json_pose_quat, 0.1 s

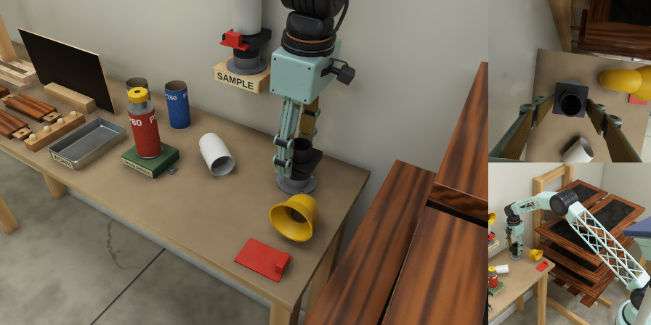R 1020 -17 896, 1 1 -100, -100 0 -1, 87. Camera 432 -264 1409, 64 41 -65, 54 -84 0
{"arm": {"position": [1.020, -0.017, 0.896], "rotation": [0.006, -0.709, 0.705, 0.002], "gripper": 0.087}}

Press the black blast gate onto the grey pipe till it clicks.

{"arm": {"rotation": [0.006, -0.710, 0.705, 0.002], "gripper": 0.103}}
